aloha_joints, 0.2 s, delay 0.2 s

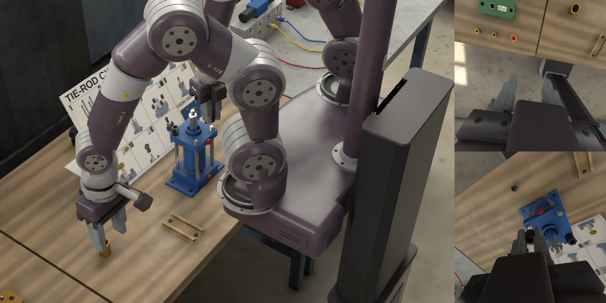R joints -13 24 36 104 0 16 -148, 377 -113 205, -1 0 -100, 31 95 -1, 16. L joints 45 1 34 118 0 25 -45, 255 386 303, 0 0 -100, 0 -100 0, 46. Torso joints 885. Base. Camera -432 974 1321, 42 -60 -67, -82 -57 0
[0.790, 0.026, 0.601, 2.063, 0.002, 0.445, -0.793, 0.49, -0.234, 0.425, 0.633, 1.813, -0.005, 0.276, -2.585, 0.17, 0.885, 0.000, 0.000, 0.000]

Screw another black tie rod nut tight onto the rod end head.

[0.789, 0.026, 0.601, 2.062, 0.001, 0.445, -0.792, 0.49, -0.224, 0.455, 0.641, 1.792, -0.005, 0.260, -2.594, 0.00, 0.885, 0.000, 0.000, 0.000]
